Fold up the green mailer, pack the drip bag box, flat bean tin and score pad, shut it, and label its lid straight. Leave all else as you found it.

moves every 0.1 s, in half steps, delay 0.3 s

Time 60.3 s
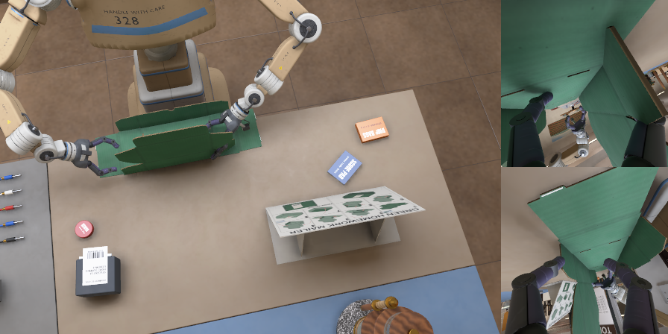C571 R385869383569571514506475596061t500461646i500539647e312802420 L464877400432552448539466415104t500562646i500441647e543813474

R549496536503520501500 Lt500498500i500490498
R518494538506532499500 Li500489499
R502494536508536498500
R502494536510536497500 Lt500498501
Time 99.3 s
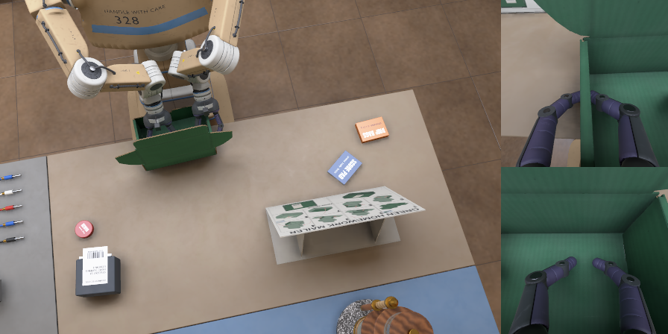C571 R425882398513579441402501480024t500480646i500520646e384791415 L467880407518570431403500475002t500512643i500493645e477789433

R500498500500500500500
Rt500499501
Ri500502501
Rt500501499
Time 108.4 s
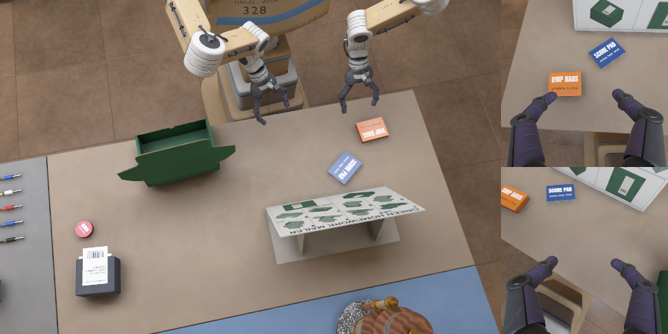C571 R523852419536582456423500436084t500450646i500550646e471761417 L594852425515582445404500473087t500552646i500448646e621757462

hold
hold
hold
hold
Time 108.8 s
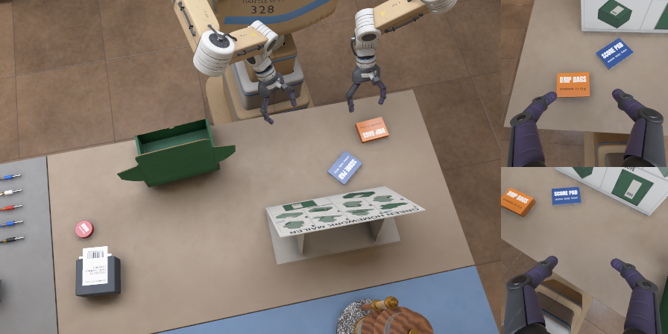C571 R526852419537582456423500436084t500450646i500550646e474761417 L597852425515582445404500473087t500552646i500448646e625757463

hold
hold
L513522495t500505500i500495500e535542512
L531548486t500514500i500487500e560570528
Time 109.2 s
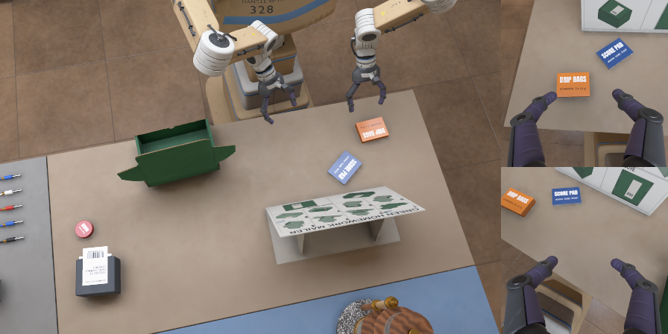C571 R526852419537582456423500436084t500450646i500550646e475761418 L597852425515582445404500473087t500552646i500448646e625758463

L542558485t500513500e561572536
L542556485e558572540
L539554484498502501500e553568548
L534548487e540552541
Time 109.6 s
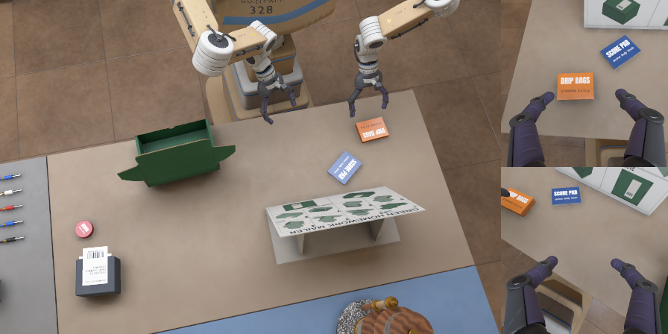C571 R526852419537582456423500436084t500450646i500550646e475761417 L601859423515582445404500473103t500561646i500441647e631765465

L523530491
L510512497
L501502502
L498498501
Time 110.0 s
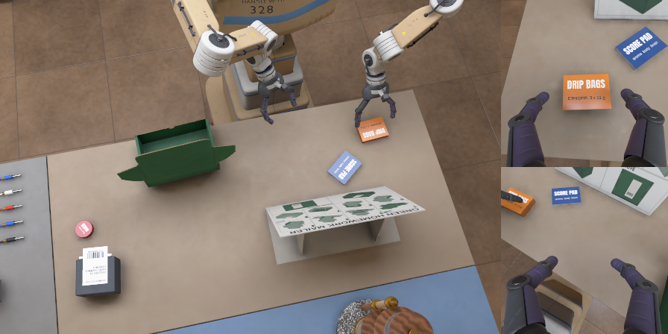C571 R526852419537582456423500436084t500450646i500550646e475761417 L610871420515582445404500473114t500566646i500435646e641778473

hold
hold
L498496501
hold
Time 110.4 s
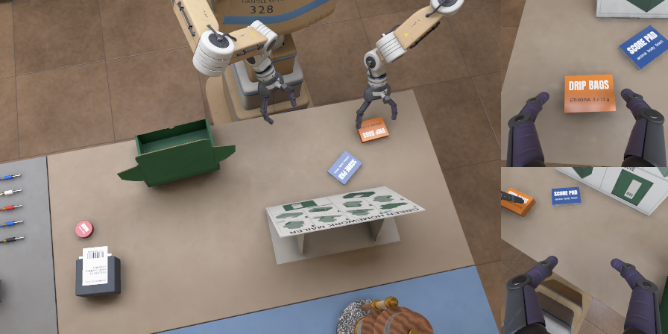C571 R526852419537582456423500436084t500450646i500550646e475761417 L611872419515582445404500474114t500566646i500435646e642780475

L494506497
L488524491499500498500
L488532488
L493530492
L495526496
L497524499
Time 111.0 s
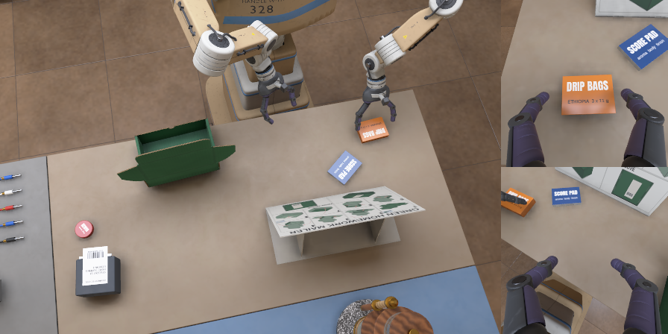C571 R526852419537582456423500436084t500450646i500550646e475761417 L610875418515582445404500474114t500566646i500435646e641782474

L498516501e498522504
L500506500
hold
L498496501
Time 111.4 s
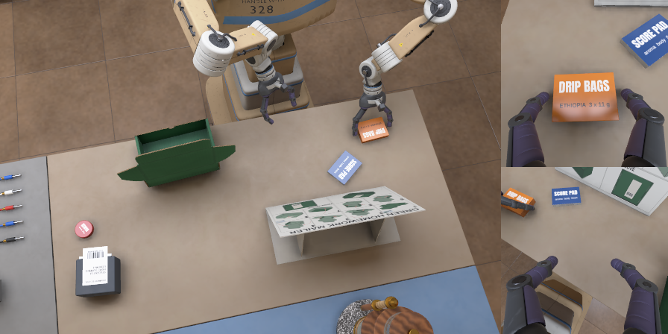C571 R526852419537582456423500436084t500450646i500550646e475761417 L609881417515582445404500474114t500566646i500435646e639786472

hold
Lt500488500i500512500
L497498502t500495501i500507502
Lt500496500i500504500
L497498502t500494500i500504500
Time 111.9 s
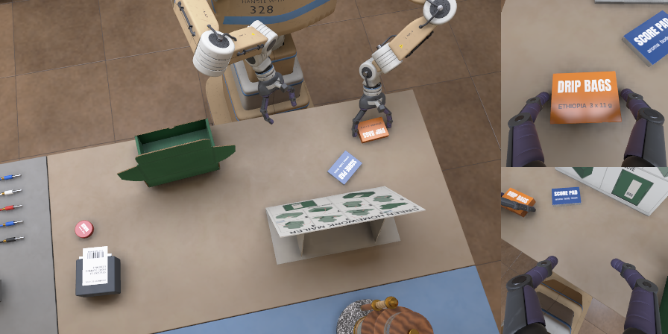C571 R526852419537582456423500436084t500450646i500550646e475761417 L609883416515582444404500474114t500566646i500435646e640788473

Li500503499
Lt500498500i500504500
Li500505500
Lt500494501i500515501
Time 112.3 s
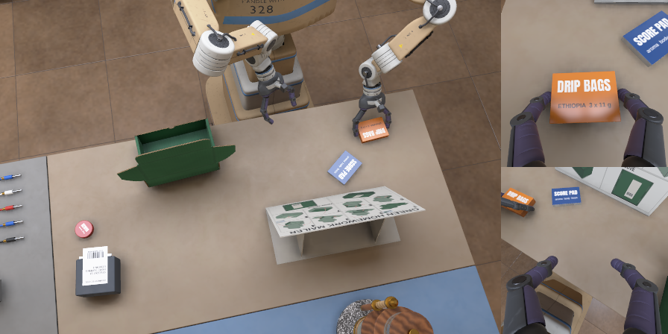C571 R526852419537582456423500436084t500450646i500550646e475761417 L609883417515582444404500474101t500559646i500442647e640788473

Lt500486501i500524501
Lt500484501i500525500
Lt500481500i500527499
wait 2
L498472504
L494444506
L489420509t500484500i500526499
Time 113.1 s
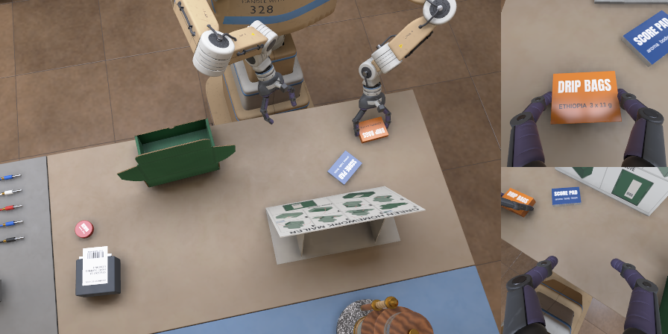C571 R526852419537582456423500436084t500450646i500550646e475761417 L609883417515582444404500474093t500556646i500446647e640788473

L477412511502502499500
L456420507502506499500t500485500i500524499
L434432502502510499500t500486500i500523499
L419446496502512499500
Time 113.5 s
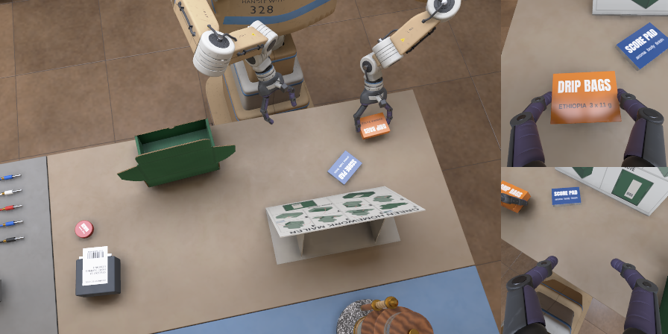C571 R526852419537582456423500436084t500450646i500550646e475761417 L608873418515582444403500474093t500556646i500446647e641782473

L411456494499514498500i500521500e429462446
L409460495499514498500t500487501i500520500
L417464497502514499500t500488501i500518500
L448476498
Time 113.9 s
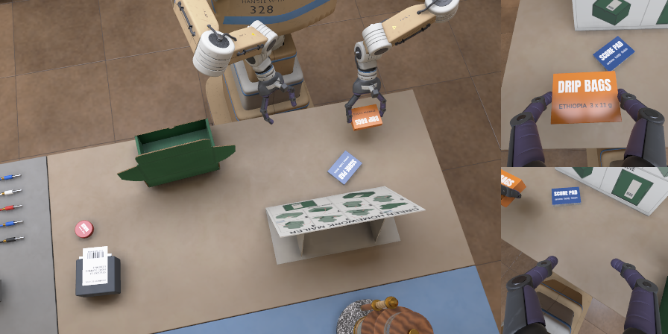C571 R526852419537582456423500436084t500450646i500550646e475761417 L593858418510582444402500482093t500556646i500446647e629771463

L479488500500504500500i500517500
hold
hold
hold
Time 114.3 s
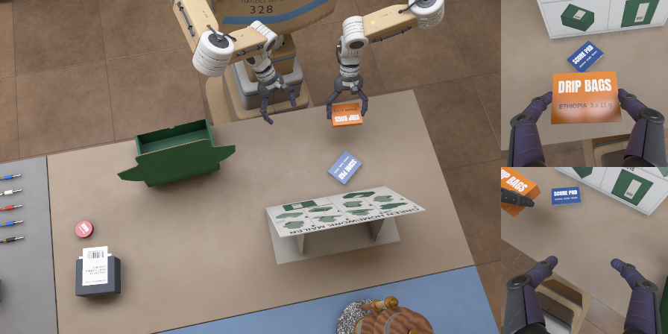C571 R526852419537582456423500436084t500450646i500550646e475761417 L579852417506582443401500490094t500557646i500446647e620767458

hold
B499498500
B496490500
B492480500
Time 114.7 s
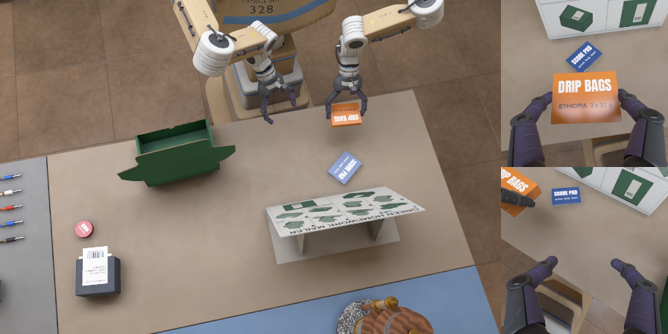C571 R526852419537582456423500436084t500450646i500550646e475761417 L579852417505582443400500491094t500557646i500446647e620767458

B487470499
B483460499
B480453499
B478447499
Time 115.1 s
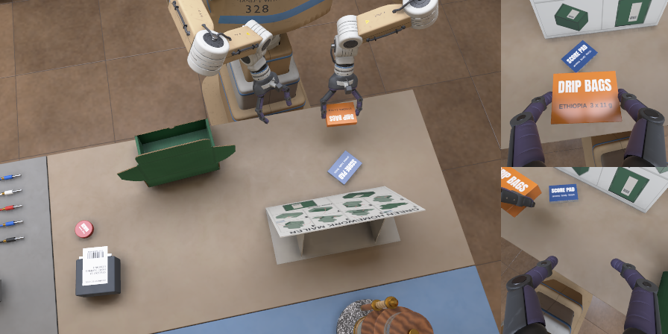C571 R520852420537582456423500436084t500450646i500550646e470761418 L573852418505582443400500491094t500557646i500446647e615767458

B477446499
B477445499
B477446499
B479451499
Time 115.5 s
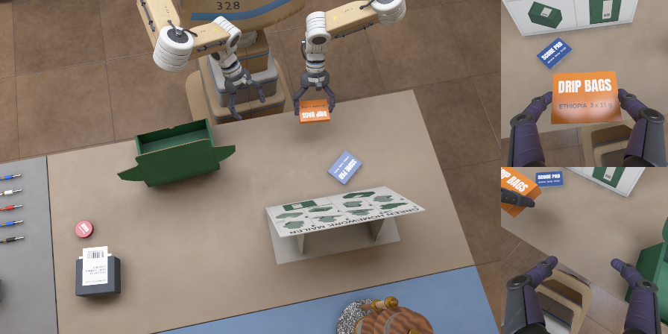C571 R497852423537582456423500436084t500450646i500550646e449761421 L550852421505582443400500491094t500557646i500446647e594767461

B482457499
B486465499
B490476499
B494487500
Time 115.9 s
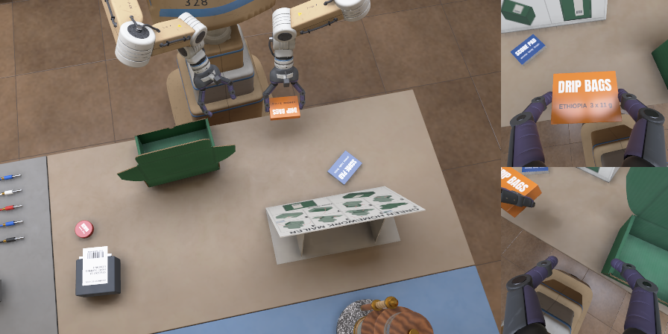C571 R473852426537582456423500436084t500450646i500550646e424761424 L526852424505582443400500491094t500557646i500446647e570767464

B499493500
B502488500
B503476500
B505464499
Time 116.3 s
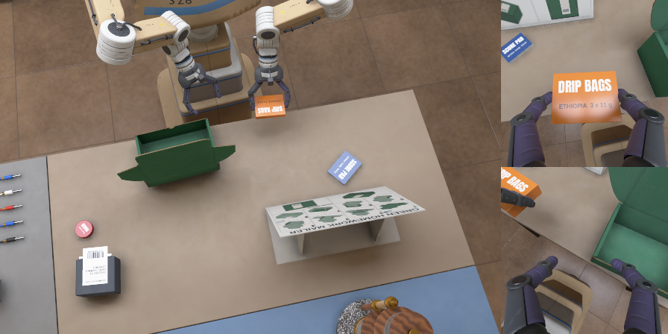C571 R463852427537582455423500437084t500450646i500550646e412761426 L516852425505582443400500491094t500557646i500446647e558767465

B507453499
B508446500
B509439500
B509437499
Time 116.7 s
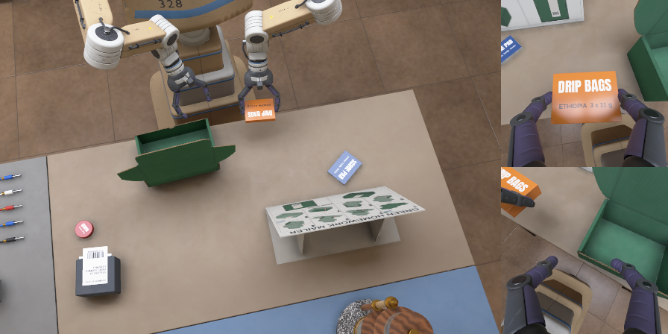C571 R452852422536582455423500437084t500450646i500550646e402761422 L505852420505582443400500492094t500557646i500446647e548767461

B508438499
B508442499
B507448499
B506459499
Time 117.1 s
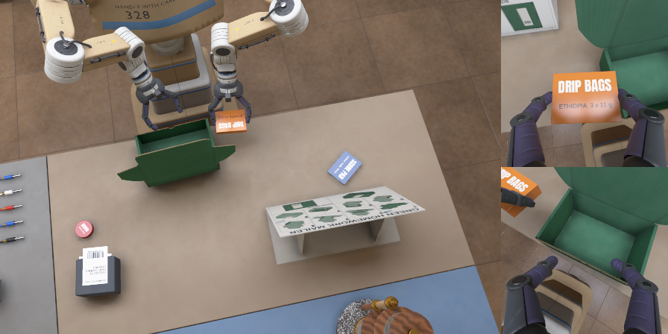C571 R428852412536582455422500437084t500450646i500550646e379761413 L481852410505582443400500492094t500557646i500446647e525767451

B504468500
B502481500
hold
hold
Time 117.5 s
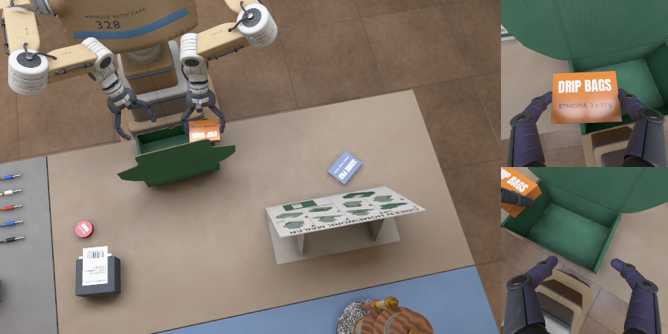C571 R408852404537582455422500437084t500450646i500550646e359761404 L461852401505582443400501492094t500557646i500446647e505767443

hold
hold
hold
hold
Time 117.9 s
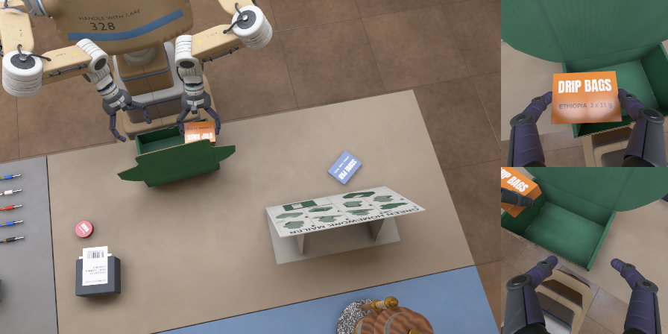C571 R406852403536582455422500437084t500450646i500550646e354761403 L459852401505582443400500492094t500557646i500446647e500767441

hold
L469508479500486500500e438494473
L442522455500472500500e389502456
L438542457500474500500e397528463
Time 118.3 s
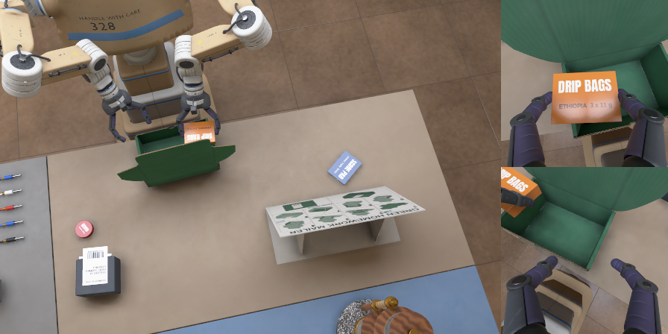C571 R405852403536582455422500437084t500450646i500550646e354761402 L458852401505582443400500492094t500557646i500446647e500767441

L458560476498482501500
L481570490
L495576499
L499572503e499566503
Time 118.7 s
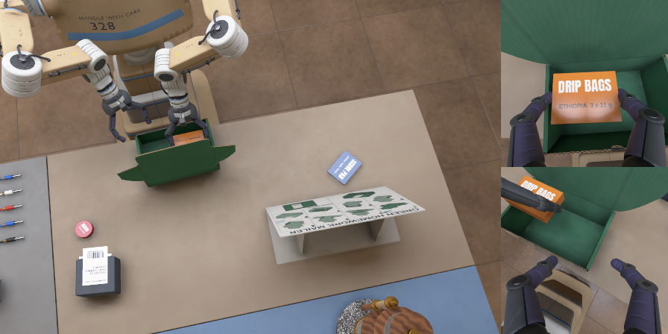C571 R405852403536582455422500437084t500450646i500550646e354761402 L449859393513582445403500477094t500557646i500446647e484769435

L500566504
L502550503
L499532503
L499514503
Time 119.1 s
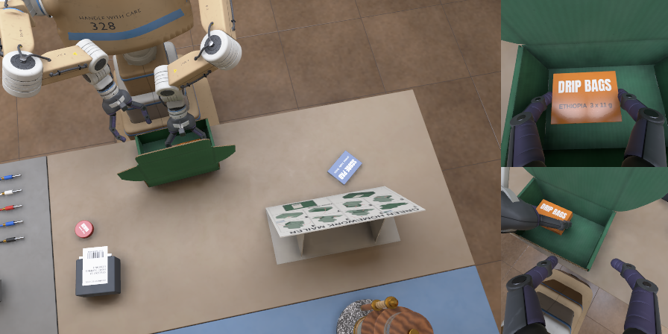C571 R406852403536582455422500437084t500450646i500550646e354761403 L447875392515582445403500474094t500557646i500446647e479782433

L499502503500500500500
hold
hold
Lt500494501i500509501
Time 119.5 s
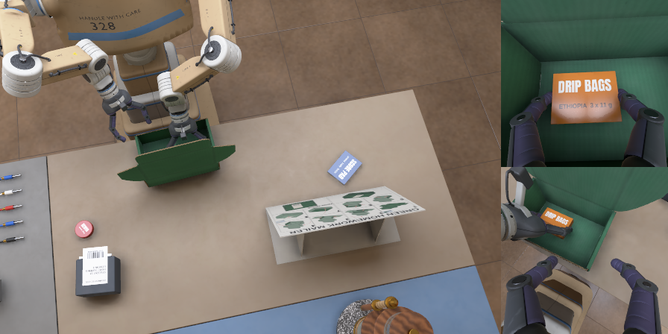C571 R406852403536582455422500437084t500450646i500550646e354761403 L448882392515582445403500474094t500557646i500446647e478788434

Lt500501500i500501500
Lt500502500i500498500
Lt500504500i500496500
Lt500507500i500492500
Li500492500
Lt500502500i500495500
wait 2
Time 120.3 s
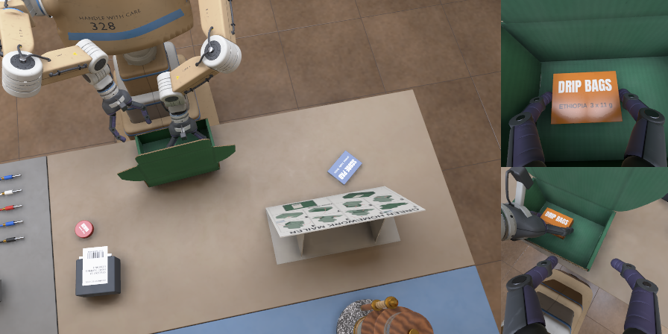C571 R406852403536582455422500437084t500450646i500550646e354761402 L448882392515582445403500474103t500562646i500442647e478788434

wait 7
L499470503
L499440503
L499418503
L499408503
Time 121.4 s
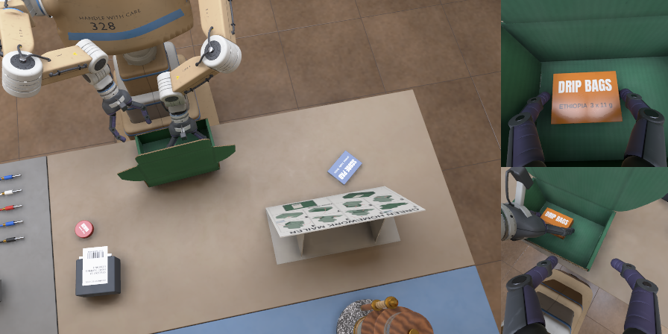C571 R406852403536582455422500437084t500450646i500550646e354761402 L448882392515582445403500474110t500564646i500437647e478788434

L508408507e508424502
L524412514e512410509
L548436530e529416518
L569466543e551446524
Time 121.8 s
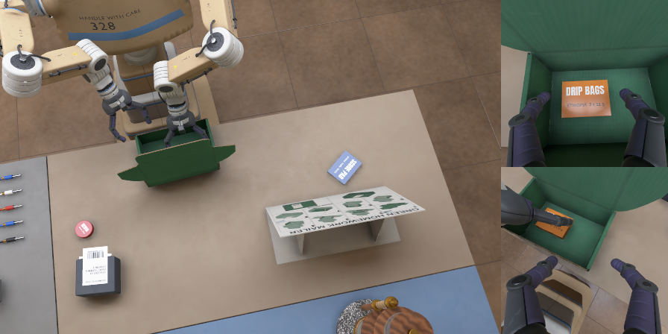C571 R406852403536582455422500437084t500450646i500550646e354761402 L448866392514582444403500475110t500564646i500437647e480777433

L581484548e570472529
L584492548
L585494550e591504542
L577496545e586512545
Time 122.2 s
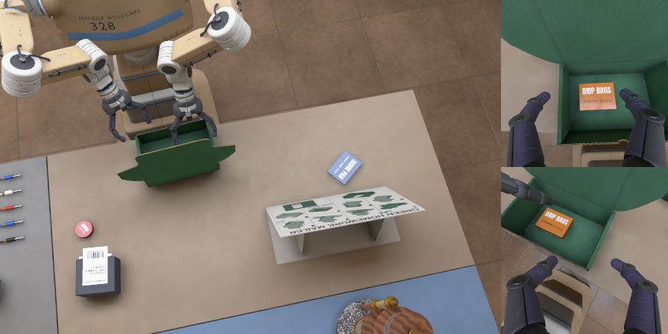C571 R405852403536582455422500437084t500450646i500550646e354761402 L457853398514582444403500475110t500564646i500437647e487761437

L547498528
L516498512
hold
hold
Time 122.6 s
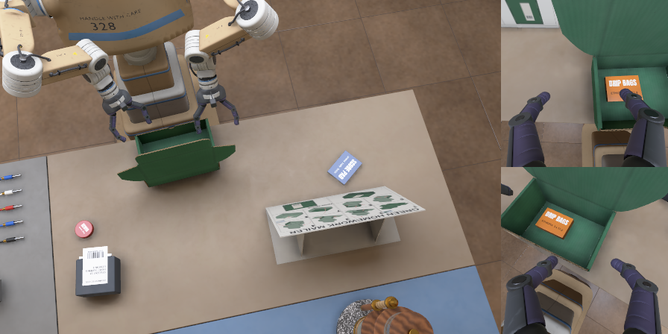C571 R406852403536582455422500437084t500450646i500550646e354761402 L475852407514582444403500475110t500564646i500437647e505760445

hold
hold
R464498477500510500500
R426498453500520500500
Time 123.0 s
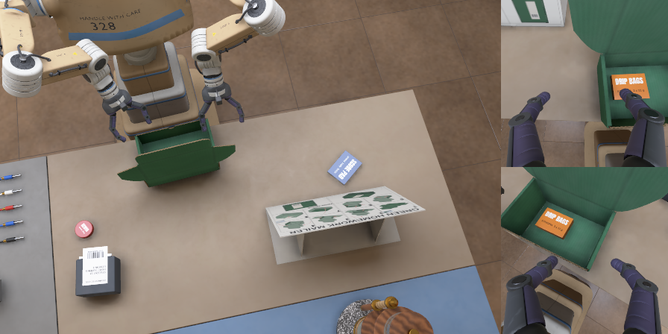C571 R406852403536582455422500437084t500450646i500550646e354761402 L477852409514582445403500475110t500564646i500437647e508761447

R410498441500522500500
R409498439500522500500
R414498444500522500500
R414496444500524500500e402502502
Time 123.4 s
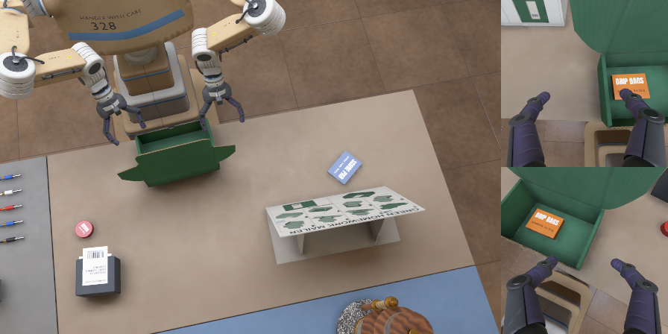C571 R399852398533582453418500443084t500450646i500550646e347761401 L477852409514582445403500475110t500564646i500437647e508761447

R413496442498524501500e404502510
R412498440498524501500e405504516
R413498442500524500500e408510521
R416496443500522500500e417510525
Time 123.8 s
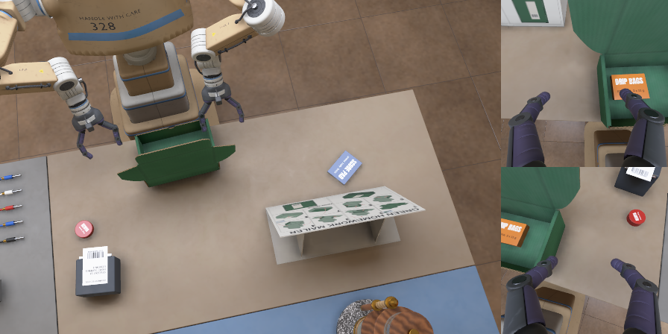C571 R379852385525582449410500457084t500450646i500550646e325762399 L477852409515582445403500475110t500564646i500437647e508761447

R415498441500522500500
R415496441500524500500
R416496443498524501500e440526528
R415496441498524501500
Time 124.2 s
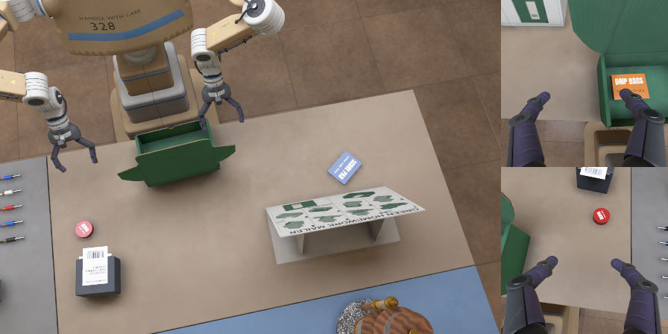C571 R358852370514582445403500475084t500450646i500550646e301764405 L477852409515582445403500474110t500564646i500437647e508761447

R416498443498524501500
R416496443498522501500
R415496441500522500500
R422496446500522500500
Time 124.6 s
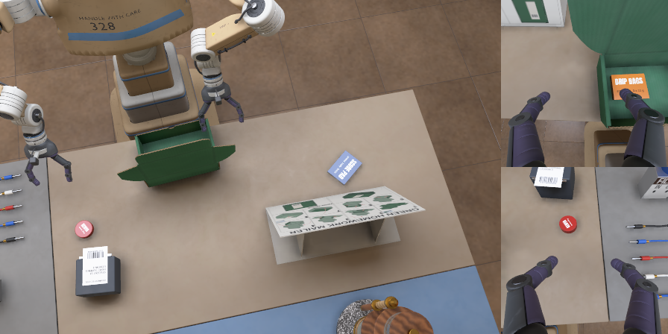C571 R341852358506582443400500490084t500450646i500550646e291768410 L477852409515582445403500474110t500564646i500437647e508761447

R452496470498514501500
R483494491
hold
hold
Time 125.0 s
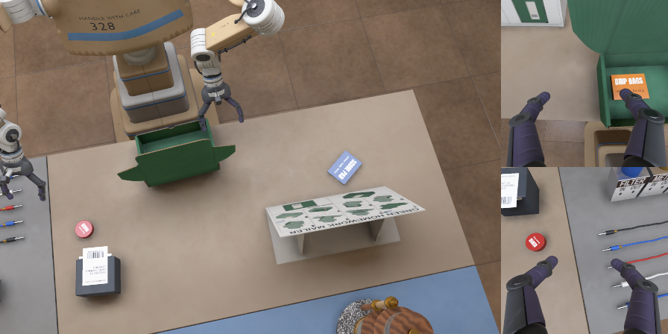C571 R323852346496582444400500507084t500450646i500550646e285770414 L477852409515582445403500474110t500564646i500437647e508761447

hold
hold
R504498502
R506498503
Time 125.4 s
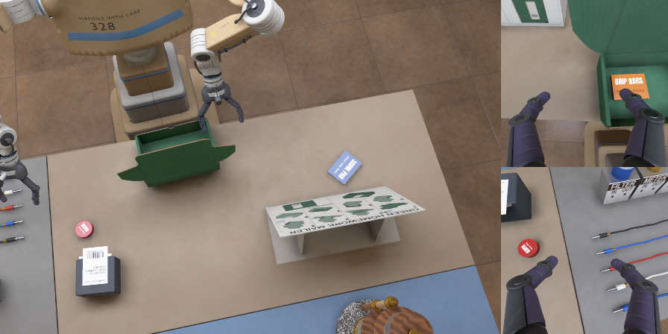C571 R321852344495582443400500509084t500450646i500550646e285770414 L477852409515582445403500474110t500564646i500437647e508761447

R504496502
hold
hold
B502502505
B509510518
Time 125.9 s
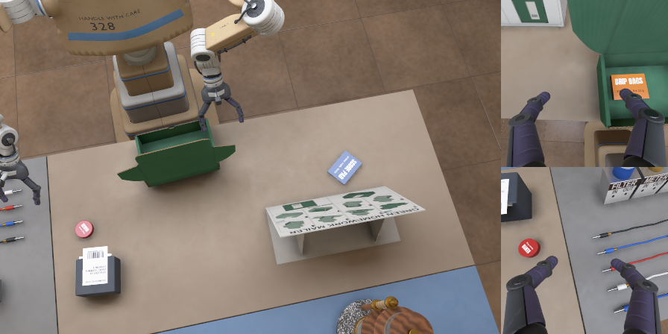C571 R321852344495582443400500509084t500450646i500550646e285770414 L477852409515582445403500474110t500564646i500437647e508761447

B517520535
B524528550
B528533558
B528534559
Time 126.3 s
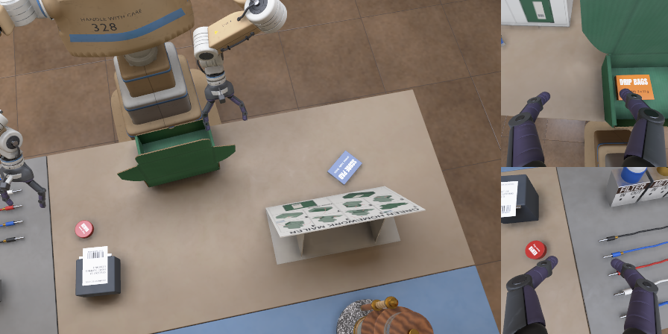C571 R329852340497582443400500505084t500450646i500550646e289770410 L482852410517582445404501471110t500564646i500437647e511761449

B525531555
B519523541
B511513523
hold
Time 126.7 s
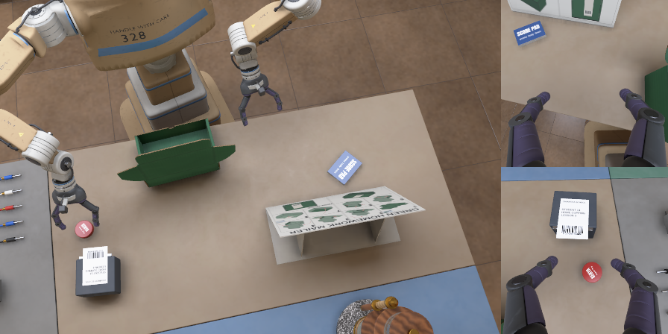C571 R374852323506582443401500488084t500450646i500550646e320770387 L513853418525582449411500455110t500564646i500437647e533761461

hold
hold
hold
hold
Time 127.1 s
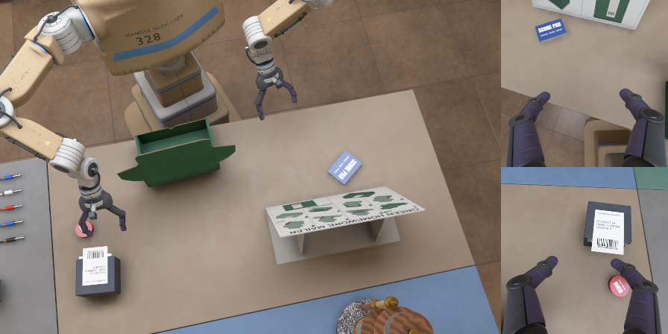C571 R389852320510582443402500483084t500450646i500550646e336770378 L523852423528582450413500450110t500564646i500437647e542760468

hold
hold
hold
hold
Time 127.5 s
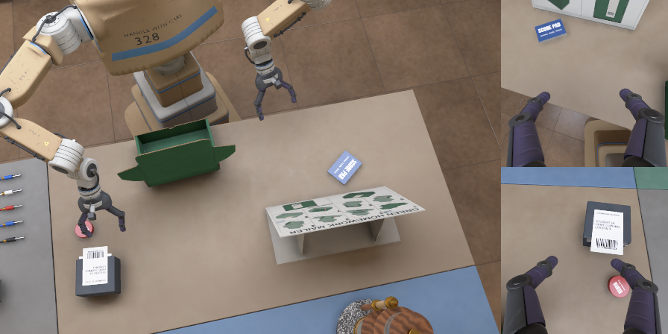C571 R389852320510582444402500483084t500450646i500550646e336770378 L523852423529582451413500450110t500564646i500437647e542761468

R496500505500502500500t500502500i500498500
R466522517500516500500t500506500i500495500
R435544531500530500500
R419554536500538500500t500504500i500495500
